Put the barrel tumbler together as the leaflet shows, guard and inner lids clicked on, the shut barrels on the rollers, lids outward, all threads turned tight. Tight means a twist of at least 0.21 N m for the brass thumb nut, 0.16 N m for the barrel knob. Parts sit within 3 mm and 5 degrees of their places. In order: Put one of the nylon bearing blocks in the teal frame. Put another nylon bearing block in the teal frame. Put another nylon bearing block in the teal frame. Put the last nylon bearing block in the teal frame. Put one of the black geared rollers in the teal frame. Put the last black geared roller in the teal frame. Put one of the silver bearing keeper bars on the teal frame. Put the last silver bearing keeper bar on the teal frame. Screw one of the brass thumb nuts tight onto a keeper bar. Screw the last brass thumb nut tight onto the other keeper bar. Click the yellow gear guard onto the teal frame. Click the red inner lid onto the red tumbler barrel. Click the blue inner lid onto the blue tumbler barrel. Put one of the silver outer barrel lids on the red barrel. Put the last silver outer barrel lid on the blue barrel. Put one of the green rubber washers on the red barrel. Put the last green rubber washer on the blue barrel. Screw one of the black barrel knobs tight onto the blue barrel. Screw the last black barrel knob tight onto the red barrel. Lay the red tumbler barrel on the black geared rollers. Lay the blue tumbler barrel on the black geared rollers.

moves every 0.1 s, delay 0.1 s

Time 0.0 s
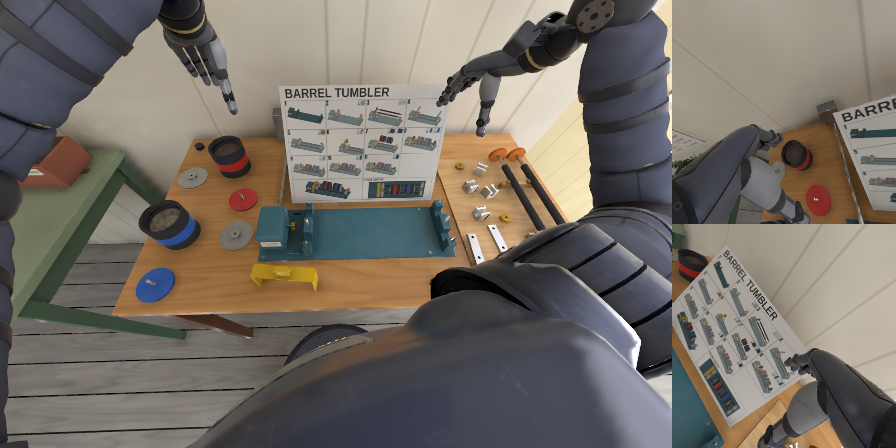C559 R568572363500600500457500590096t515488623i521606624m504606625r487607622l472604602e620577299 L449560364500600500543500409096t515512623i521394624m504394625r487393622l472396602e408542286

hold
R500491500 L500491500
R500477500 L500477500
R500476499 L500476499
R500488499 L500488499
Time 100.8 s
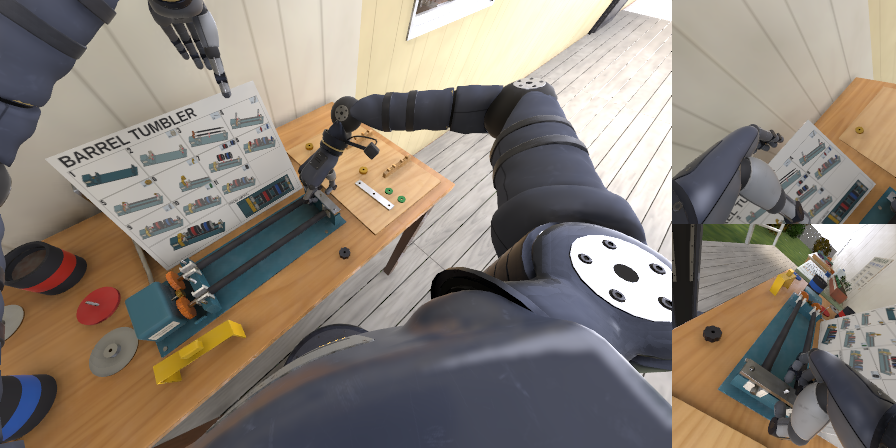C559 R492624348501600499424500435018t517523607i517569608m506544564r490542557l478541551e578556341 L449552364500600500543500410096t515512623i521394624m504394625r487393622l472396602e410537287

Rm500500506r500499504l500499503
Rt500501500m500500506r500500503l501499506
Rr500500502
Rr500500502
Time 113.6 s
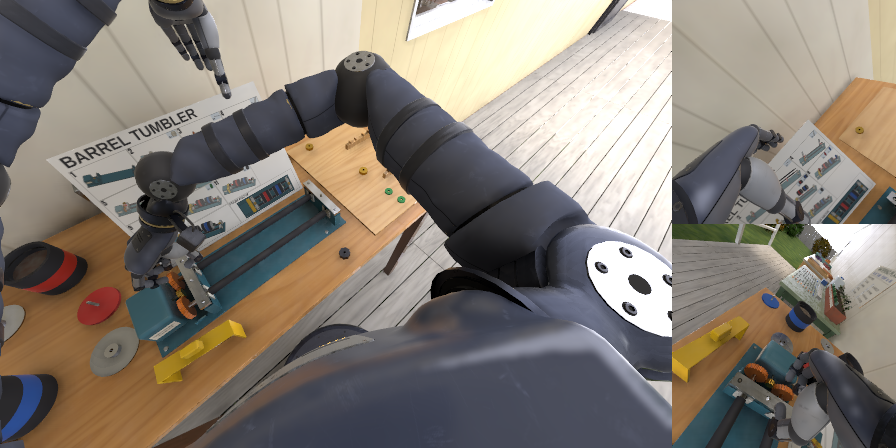C559 R423611290500600500424500436020t517522607i517572610m506543575r490540566l479539560e512545336 L449553364500600500543500410096t515512623i521394624m504394625r487393622l472396602e409537287

Rt499471512i506528509m500555544
Rt498477503i505515502m501553527
Rt498488499i503505500m502540508
Rt499495499i502503500m501517500
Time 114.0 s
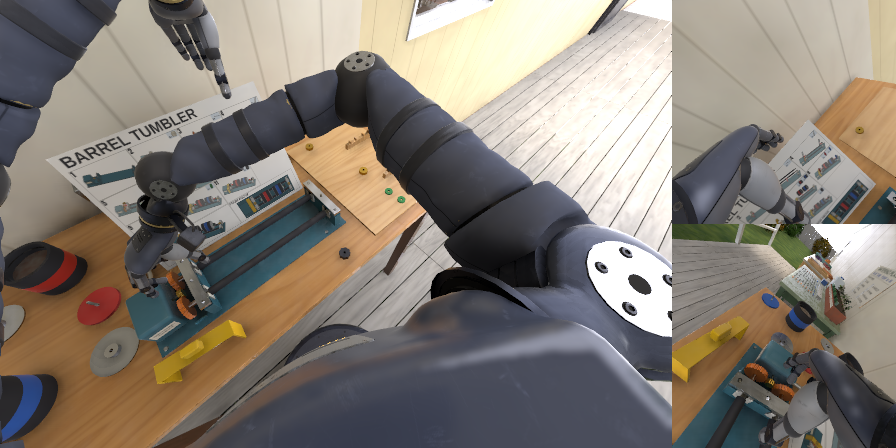C559 R423611290500600500424500436088t516493624i522603625m505589625r490540566l479539560e512545336 L449553364500600500543500410096t515512623i521394624m504394625r487393622l472396602e409537287

hold
hold
R522500502t500504501i500495501m500496500
R544500506500499500500t500511502i500488501m500489500
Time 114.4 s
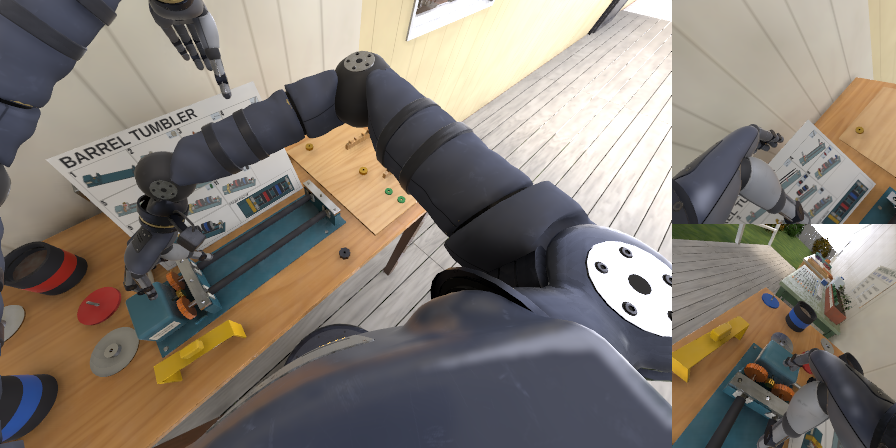C559 R423611290500600500424500435096t515488623i524605625m506606626r490540566l479539560e512545336 L449553364500600500543500410096t515512623i521394624m504394625r487393622l472396602e409537287

R551500515t500515501m500489500e547491518
R550500523t500513500i500494499m500489500
R547500528t499509500i500493499m500488500
R544501530500499499500t499511500i500491500m500488500
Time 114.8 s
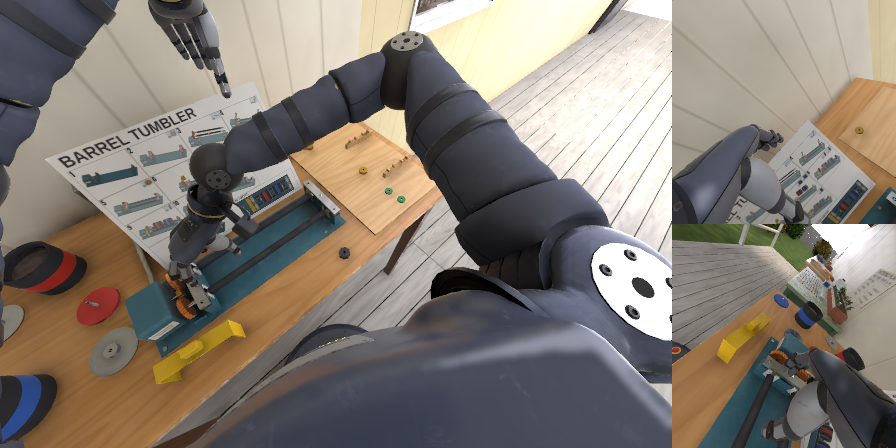C559 R443610296499600500424500435075t516503625i524592626m506593626r490540566l479539560e530542343 L449552364500600500543500409096t515512623i521394624m504394625r487393622l472396602e409537287

R543501531t500513500i500490500m500488500e552506506
R543501532i500489500m500489500e551504502
R542501533500499500500t500502500i500491500m500495500e549504498
R542502534t500502500m500496500e546506495
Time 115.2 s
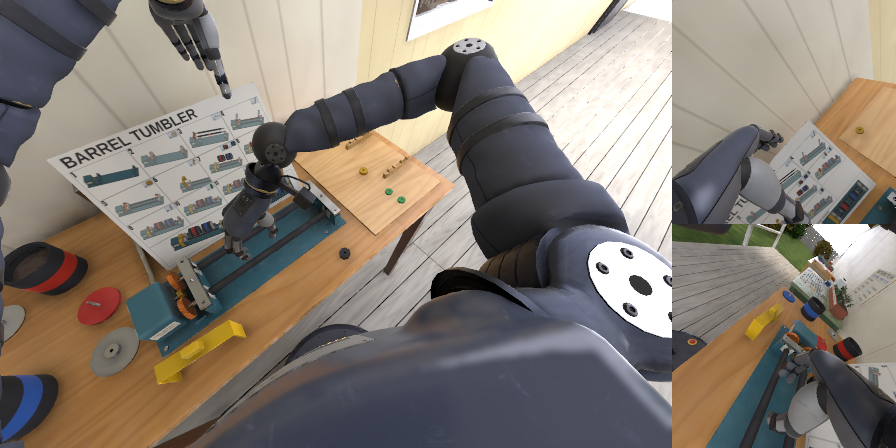C559 R462611309500600500424500434048t515516625i523580626m506578626r490540566l479539560e554545346 L449553364500600500543500410096t515512623i521394624m504394625r487393622l472396602e409537287

R541502535t500500499i500499500e543506493
R540502536t500507499i500497499m500495499r500500499l500500499
R539503536500499499500t500501500i500498500m500499500r500501500l501500500
R539503536t500501501i501500500m500501500r500500501
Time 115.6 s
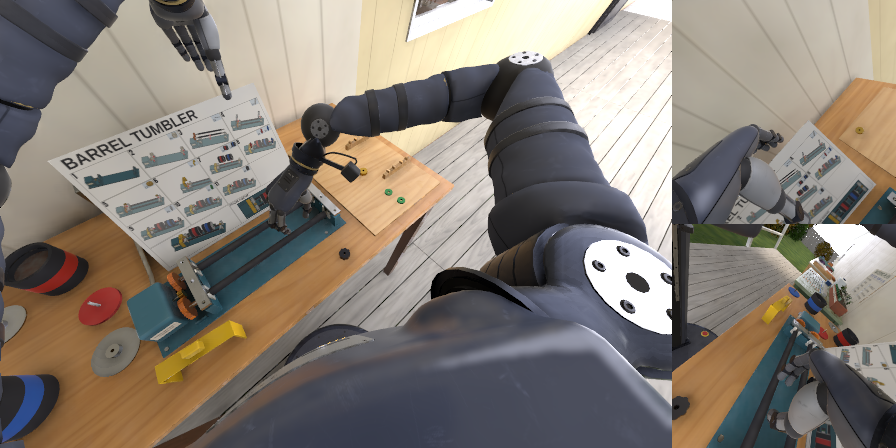C559 R480613325499600501425500434041t515518624i523575626m506574625r490540566l479539559e574549342 L449554364500600500543500410096t515512623i521394624m504394625r487393622l472396602e409538287

R538502538t500499500i500501500r500500501
R538504538e524501490
R537504538e519499491
R536503538500499500500
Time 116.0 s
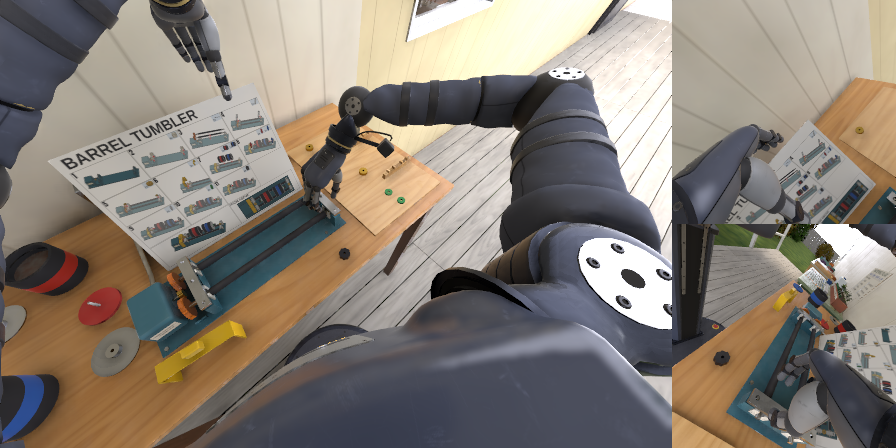C559 R497614341500600500426500433040t515519624i524574625m506574625r490540566l479539560e587551337 L449553364500600500543500410096t515512623i521394624m504394625r487393622l472396602e409538287

R535504539
R534506540500499499500
R532507542
R530509543e493502504
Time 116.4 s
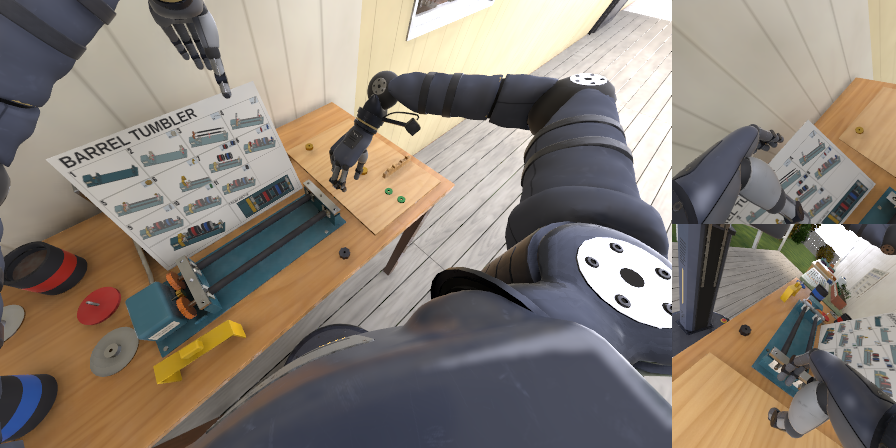C559 R513615358499600500427499432040t515519624i523574625m506574625r490540566l479539560e592552335 L449553364500600500543500410096t515512623i521394624m504394625r487393622l472396602e409537287

R525511545e485502508
R520513543
R510513532
R501510520
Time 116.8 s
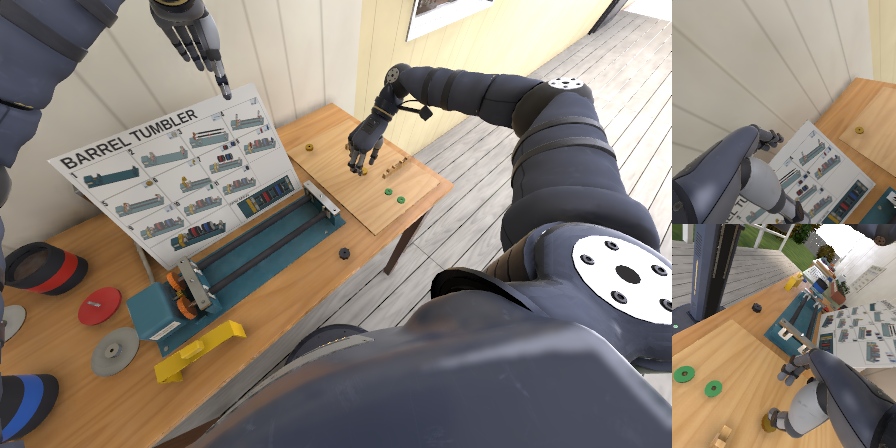C559 R525621378499600500427499432040t515519624i523574625m506574625r490540566l479539560e587555337 L449553364500600500543500410096t515512623i521394624m504394625r487393622l472396602e409538287

R498505509501499499500
R498501503
hold
R500500500
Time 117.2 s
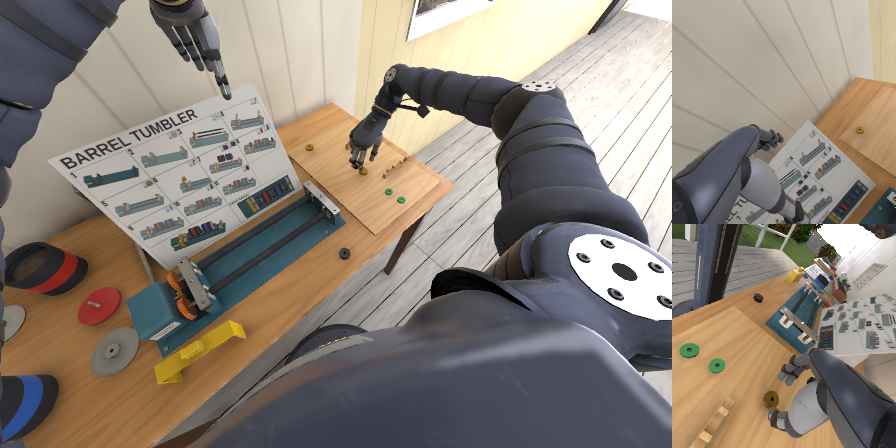C559 R525623383500600500427500431040t515519624i523574625m506574625r490540566l479539560e581557339 L449553364500600500543500410096t515512623i521394624m504394625r487393622l472396602e409538287

hold
hold
R498512501
R498524502
R499523502
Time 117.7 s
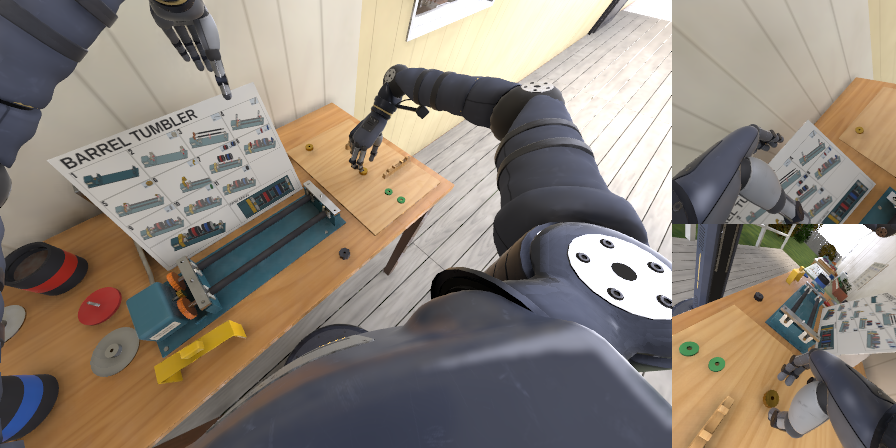C559 R525625384500600500427500431040t515519624i523574625m506574625r490540566l479539560e581558340 L449553364500600500543500410096t515512623i521394624m504394625r487393622l472396602e409538287

R500515501
R500508500
R500503499
R500501499500500500500
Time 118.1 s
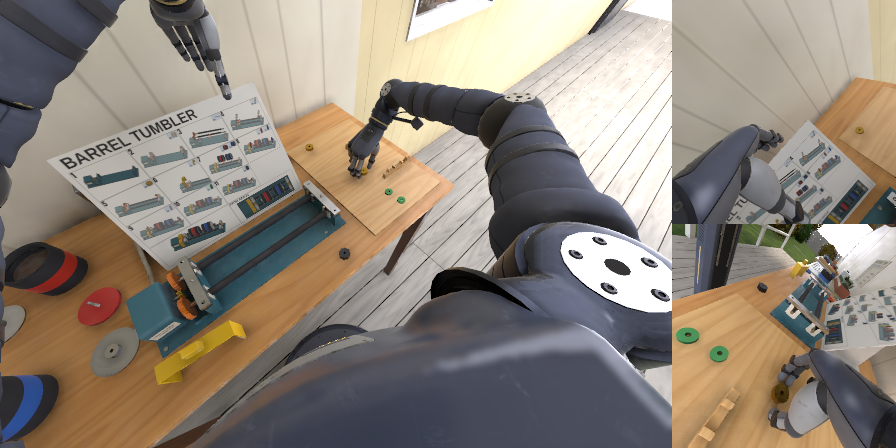C559 R525633384500600500427500431040t515519624i523574625m506574625r490540566l479539560e578562340 L449553364500600500543500410096t515512623i521394624m504394625r487393622l472396602e409538287

hold
hold
Rt500505500i500496500m500495500
hold
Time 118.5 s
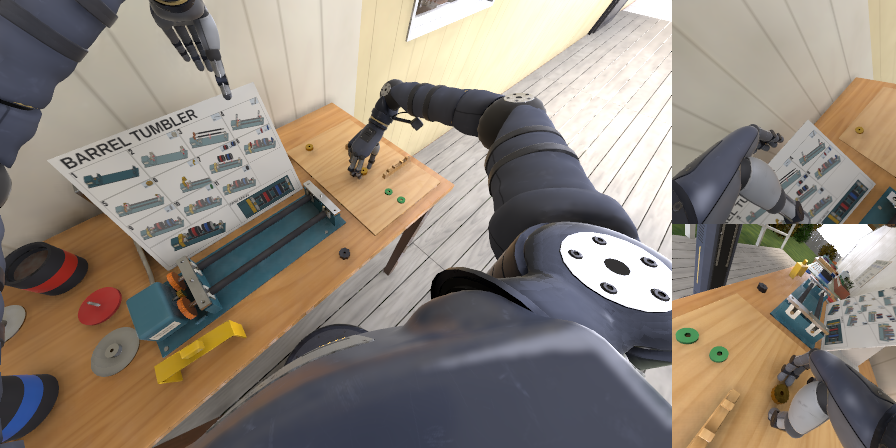C559 R524633384500600500427500431039t515519624i523574625m506574625r490540566l479539560e578562340 L449553364500600500543500410096t515512623i521394624m504394625r487393622l472396602e409538287

Ri500496500m500495500
Rt500504500i500496500m500495500
Ri500496500m500495500
Rt500504500i500495500m500495500
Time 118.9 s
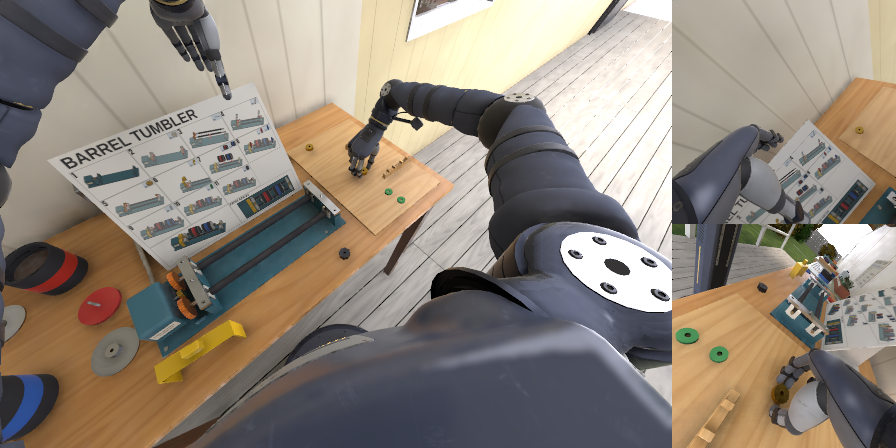C559 R524633384500600500427500431029t515524624i523569625m506567625r490540566l479539560e578562340 L449553364500600500543500410096t515512623i521394624m504394625r487393622l472396602e409538287

Rt500504500i500495500m500495500
Rt500504500i500495500m500495500
Rt499500500i500495500m500500499
Rt500502500i500499500m500499500
